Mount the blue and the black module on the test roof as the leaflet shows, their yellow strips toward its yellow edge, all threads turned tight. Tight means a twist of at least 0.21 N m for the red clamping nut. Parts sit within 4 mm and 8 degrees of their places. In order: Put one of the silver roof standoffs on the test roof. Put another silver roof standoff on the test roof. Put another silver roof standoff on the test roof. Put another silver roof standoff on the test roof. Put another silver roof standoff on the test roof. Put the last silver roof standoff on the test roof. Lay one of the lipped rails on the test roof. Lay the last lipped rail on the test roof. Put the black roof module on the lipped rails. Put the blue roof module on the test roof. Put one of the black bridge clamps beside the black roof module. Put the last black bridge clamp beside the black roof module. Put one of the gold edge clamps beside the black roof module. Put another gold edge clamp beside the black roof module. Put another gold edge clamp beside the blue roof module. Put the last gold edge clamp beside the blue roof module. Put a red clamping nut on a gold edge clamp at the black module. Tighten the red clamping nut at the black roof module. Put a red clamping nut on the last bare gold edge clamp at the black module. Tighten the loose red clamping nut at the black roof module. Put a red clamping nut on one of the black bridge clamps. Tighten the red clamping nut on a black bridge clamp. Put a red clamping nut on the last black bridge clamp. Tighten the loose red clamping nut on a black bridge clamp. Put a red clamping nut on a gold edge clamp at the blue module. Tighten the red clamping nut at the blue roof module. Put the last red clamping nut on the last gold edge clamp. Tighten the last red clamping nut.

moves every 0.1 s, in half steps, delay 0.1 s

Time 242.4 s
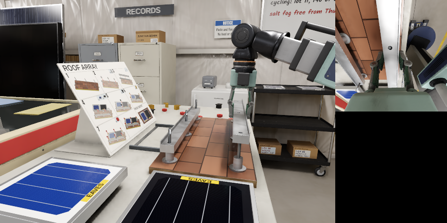C513 R558543427497600501596503470036e577494411

hold
R500506500
R500514500501500498500
R500524500499500497500
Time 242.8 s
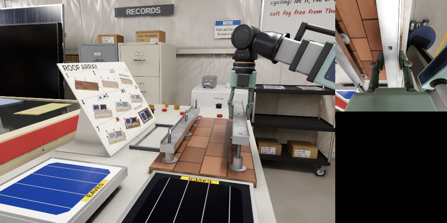C513 R558544427497600501595503470036e577495411

R500528500
R500534500499500497500
R500534500
R500528500501500498500
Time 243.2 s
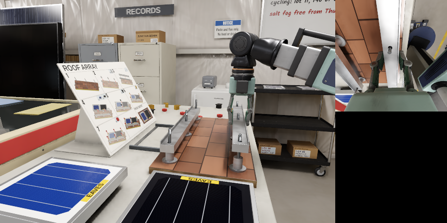C513 R558549427499600500596501471036e576499411

R501520498501500498500
R501512498
hold
hold
